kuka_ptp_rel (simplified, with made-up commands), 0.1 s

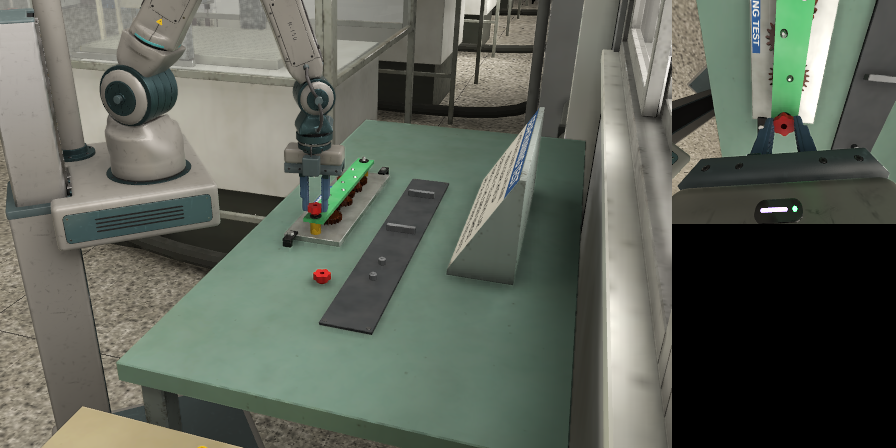R joints 43 26 15 137 -21 19 -68, 354 -163 74, 0 1 -100, 86 -52 -1, 27. Torso joints 594. Base. Camera -75 -1343 632, 34 84 -43, 93 -37 0

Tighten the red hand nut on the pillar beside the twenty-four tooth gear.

PTP_REL {A1 -2.64, A2 -0.08, A3 -2.91, A4 0.01, A5 3.83, A6 -0.45, A7 8.13}
GRIP(0.0)
